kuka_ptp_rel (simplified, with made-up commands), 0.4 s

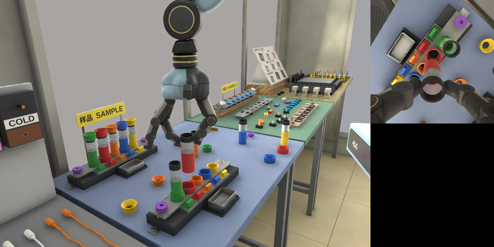R joints 0 16 6 120 -3 43 -6, 591 42 186, 2 -1 -100, 97 23 1, 28, tips 0 -26 175, 30 95 176, 0 25 177, -30 95 176. Torso joints 505. Base. Camera 428 648 426, 25 -92 -31, -97 -25 -4

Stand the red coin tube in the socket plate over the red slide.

PTP_REL {A1 -0.86, A2 2.12, A3 0.04, A4 0.94, A5 -0.57, A6 -3.06, A7 1.36}
GRIP(13.0)
